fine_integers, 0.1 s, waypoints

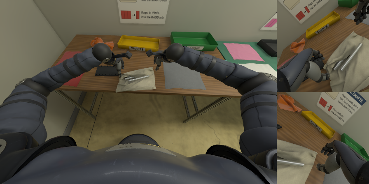R 593 -89 931, 10 10 -99, 99 8 11, 41, tips 15 19 125, 21 75 126, 4 75 126, -12 75 122, -28 77 109. L 538 134 923, -4 -8 -100, -100 0 4, 51, tips 15 -15 125, 21 -80 125, 4 -81 125, -13 -82 122, -27 -82 111. Base. Head 3 58. Camera 119 3 1351, 53 3 -85, 5 -100 0
59253,-8859,93077,21164,22966,2229,4110,1469,1874,12479,2089,7462,12581,409,7506,12553,-1244,7549,12178,-2784,7723,10946,53804,13430,92273,21613,-21628,463,5055,1498,-1457,12459,2112,-7969,12528,379,-8054,12529,-1267,-8221,12186,-2694,-8154,11086,0,0,0,521,10132

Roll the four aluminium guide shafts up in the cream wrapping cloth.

59697,-8463,93009,21168,23405,1779,4088,1460,1921,12478,2094,7491,12581,407,7491,12556,-1246,7516,12177,-2778,7711,10947,56198,13391,92853,21966,-22104,1621,4439,1496,-1820,12456,2112,-7563,12527,379,-7555,12531,-1268,-7737,12183,-2736,-7849,10892,-35,1,0,570,10066
